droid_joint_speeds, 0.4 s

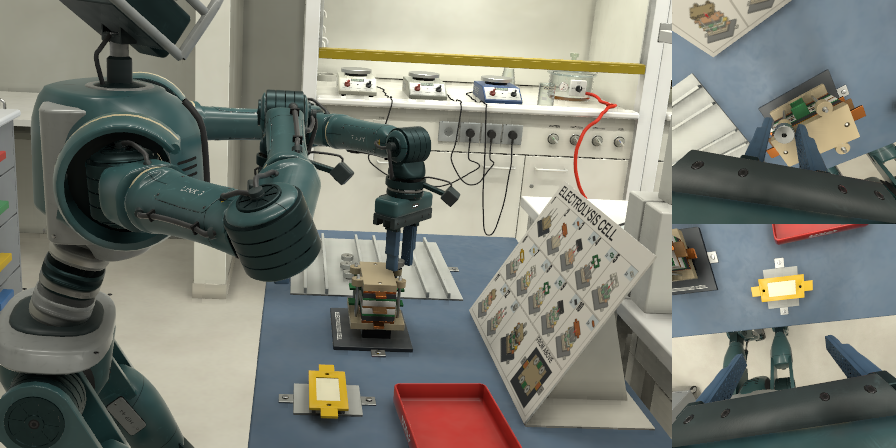R joints 94 61 -68 143 113 -103 86, 256 -202 216, -1 0 -100, 0 -100 0, 110. L joints 87 19 -85 83 -94 94 -167, 501 53 124, 0 0 -100, -77 -64 0, 33. Torso joints 374. Base. Camera 128 -1343 619, 17 94 -29, 99 -16 5

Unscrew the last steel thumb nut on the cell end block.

[0.00, 0.00, 0.00, 0.00, 0.00, 0.00, 0.00, 0.00, 0.00, 0.00, 0.00, 0.00, 0.00, 0.00, -0.03, 1.00, 0.000, 0.000, 0.000, 0.000]
